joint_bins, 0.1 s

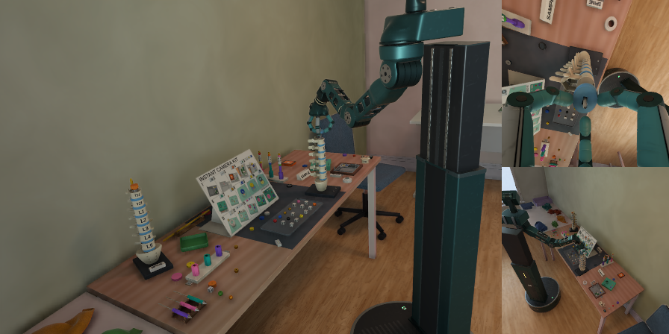R joints 87 49 70 17 -83 157, 140 -586 329, 1 1 -100, -49 87 0, 41, tips 0 -28 137, 23 13 137, -27 16 141. Torso joints 768. Base. Camera 808 1137 841, -16 -93 -33, -97 21 -12

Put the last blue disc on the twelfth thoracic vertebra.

128 128 127 128 129 128 44 128 128 128 128 128 128 128 128 128 128 128 128 128
